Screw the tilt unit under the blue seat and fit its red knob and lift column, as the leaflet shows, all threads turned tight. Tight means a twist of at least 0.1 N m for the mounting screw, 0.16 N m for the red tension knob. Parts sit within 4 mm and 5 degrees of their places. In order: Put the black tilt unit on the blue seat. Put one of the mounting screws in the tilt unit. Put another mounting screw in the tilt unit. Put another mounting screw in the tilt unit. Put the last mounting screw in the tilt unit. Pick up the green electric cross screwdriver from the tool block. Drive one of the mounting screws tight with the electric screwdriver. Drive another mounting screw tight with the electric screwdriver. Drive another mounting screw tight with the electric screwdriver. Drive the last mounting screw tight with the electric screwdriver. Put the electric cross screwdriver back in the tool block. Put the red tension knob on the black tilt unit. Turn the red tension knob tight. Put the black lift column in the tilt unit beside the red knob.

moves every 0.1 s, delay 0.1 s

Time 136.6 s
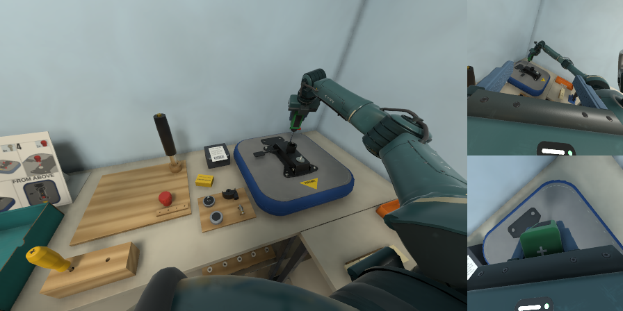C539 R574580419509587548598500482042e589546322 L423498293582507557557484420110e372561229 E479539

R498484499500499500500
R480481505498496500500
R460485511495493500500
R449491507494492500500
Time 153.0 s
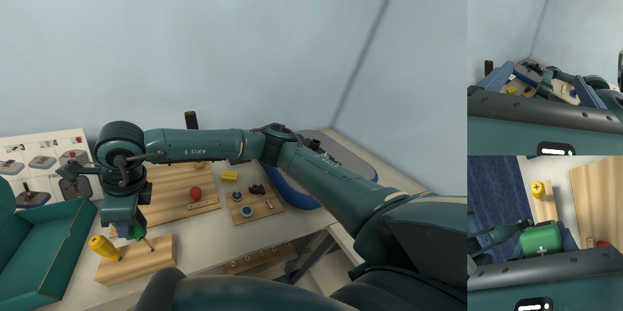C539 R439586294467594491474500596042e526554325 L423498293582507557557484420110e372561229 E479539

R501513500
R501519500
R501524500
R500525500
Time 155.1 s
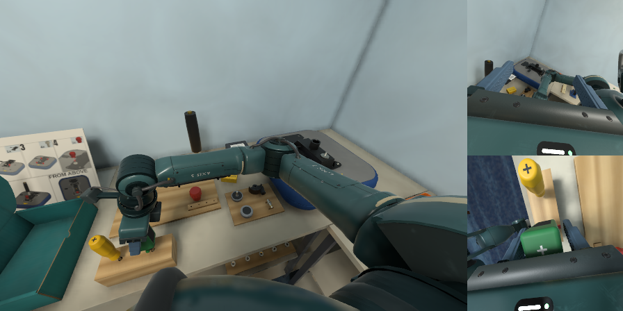C539 R439602294467594491474500596064e528562324 L423498293582507557557484420110e371561229 E479539

R500473500
R500463501
R499458501
R501461504500501500500
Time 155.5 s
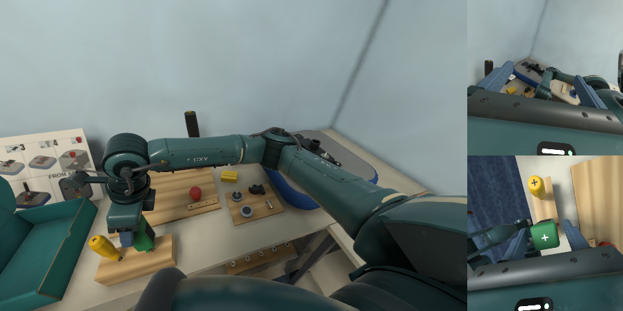C539 R439589295467594491474500596064e526557325 L423498293582507557557484420110e371561229 E479539

R513471521500508497500
R526484541501515494506
R529500550501518492500
R526515549501519492500
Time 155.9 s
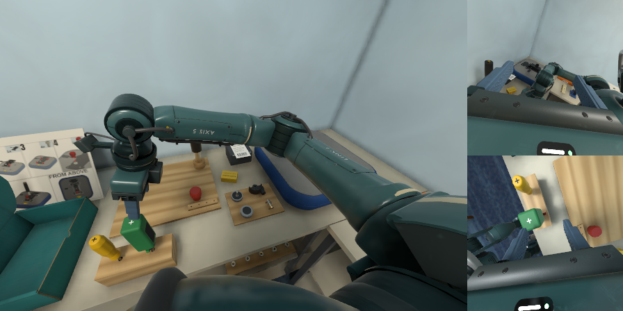C539 R447579306472596497488500599068e530549327 L423498293582507557557484420110e371561229 E479539

R520527546500520492500
R516535543500520492500
R513540542499520492500
R510543540499519493500
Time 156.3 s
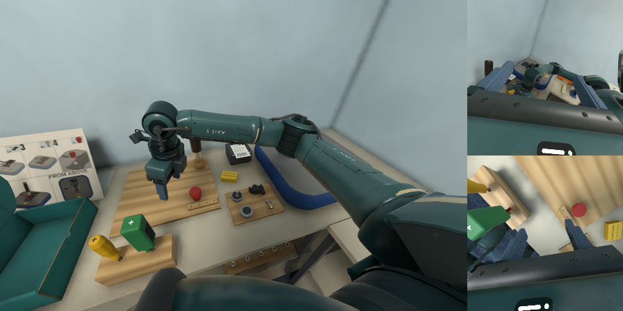C539 R455591326483599503518500598070e538551329 L423498293582507557557484420110e371561229 E479539

R510544539499519493500
R509543539498519493500
R508542537498518494500
R508539534498516494500
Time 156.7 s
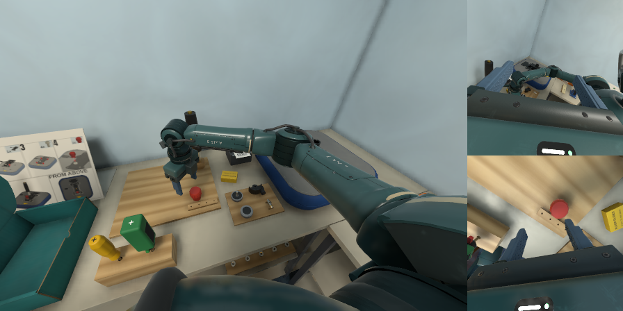C539 R459610344495600502546500589070e536557327 L423498293582507557558484420110e371561229 E479539

R506529525498512496500
R503518515499508498500
R501508507500504499500
hold
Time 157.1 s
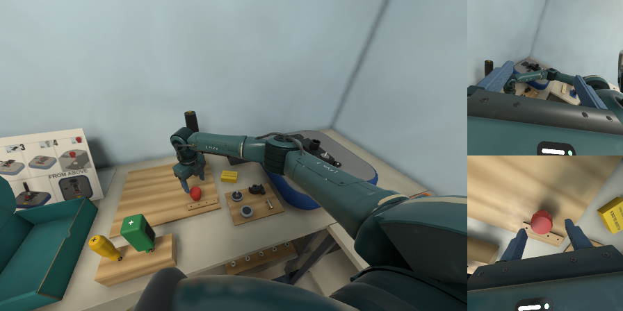C539 R461621354500600500560500580070e531561325 L423498293582507557558484420110e371561229 E479539

hold
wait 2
R499502498
R498506496
R498512494500500501500
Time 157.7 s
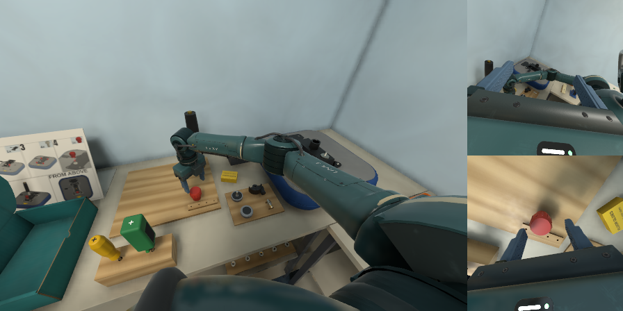C539 R461621354500600500560500580070e530561325 L423498293582507557557484420110e371561229 E479539

R498517493
R499521495
R499522498
R500517500
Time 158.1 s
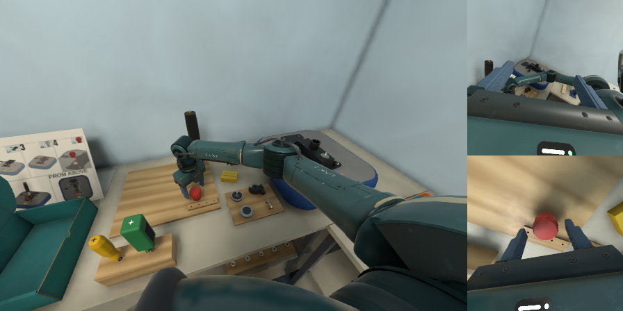C539 R460628351500600500561500580070e530565324 L423498293582507557557484420110e371561229 E479539

R500511500
R500505500
hold
hold
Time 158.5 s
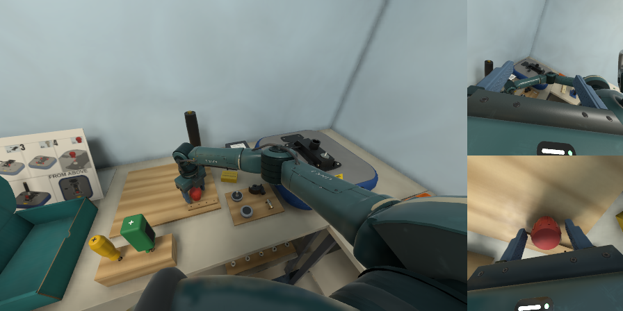C539 R460634351500600500561500580070e529567322 L423498293582507557557484420110e371561229 E479539

R500500500501500500470
hold
hold
hold
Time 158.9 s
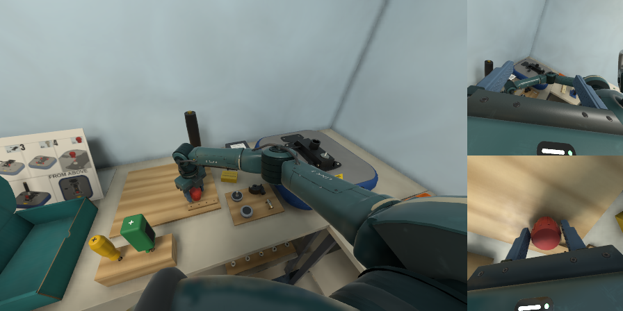C539 R460634351500600501561499580052e529567323 L423498293582507557557484420110e371561229 E479539

hold
hold
hold
R500500500500500500492
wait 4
R500494500
R502488500
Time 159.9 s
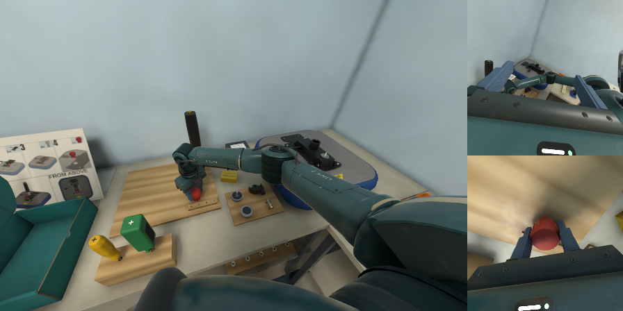C539 R460634351500600501561500580045e529567323 L423498293582507557557484420110e372561229 E479539

R509481502500501500500
R520477505499502500500
R534478509499503500500
R546482511500504500500
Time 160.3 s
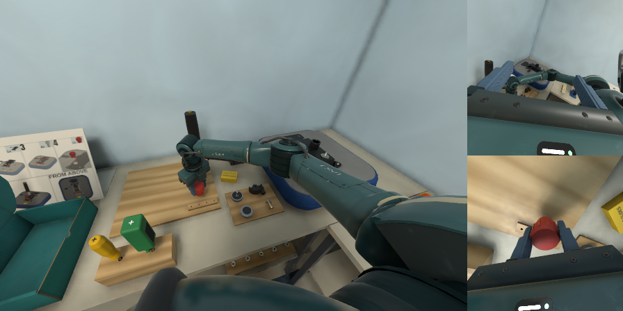C539 R466625353499600501562500579045e535564325 L423498293582507557557484420110e372561229 E479539

R552483512500505500500
R554484512499505500500
R553485512499505500500
R553485512500505499500
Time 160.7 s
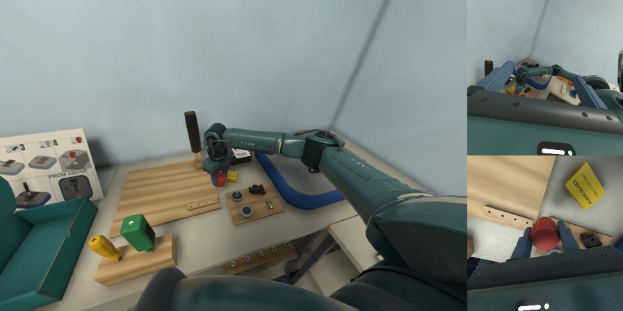C539 R489618358499600501567500574045e557561328 L423498293582507557557484420110e371561229 E479539

R554484512500505499500
R554484512499505500500
R553485512499505500500
R553485513500505499500
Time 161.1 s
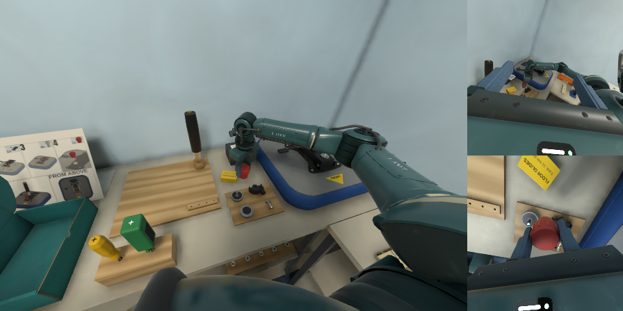C539 R513611363499600500573501568045e576557325 L423498293582507557557484420110e371561229 E479539

R554485513500505499500
R554484512500505500500
R554484512500505500500
R553485512500504500500
